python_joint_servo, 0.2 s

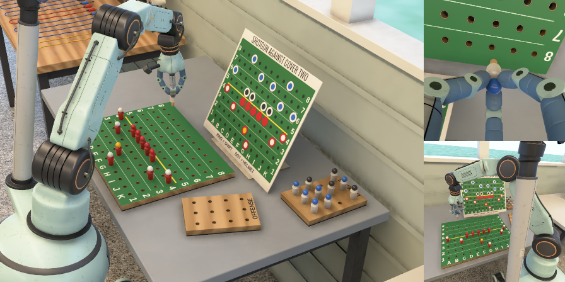R joints -41 27 79 -8 62 -26, 425 372 129, 5 4 -100, 34 94 5, 9, tips 0 -13 145, 11 6 145, -11 6 145. Torso joints 162. Base. Camera -284 -1264 1092, 39 74 -55, 89 -46 1
arm.servo_j([-0.724, 0.471, 1.385, -0.147, 1.082, -0.447])
arm.gripper.move(0.009)
arm.move_thumb(0.000, -0.013, 0.145)
arm.move_index(0.011, 0.006, 0.145)
arm.move_middle(-0.011, 0.006, 0.145)
torso.move(0.162)
base.move(0.000, 0.000, 0.000)

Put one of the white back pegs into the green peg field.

arm.servo_j([-0.716, 0.494, 1.410, -0.149, 1.034, -0.447])
arm.gripper.move(0.000)
arm.move_thumb(0.000, 0.004, 0.135)
arm.move_index(-0.009, -0.007, 0.130)
arm.move_middle(0.009, -0.008, 0.130)
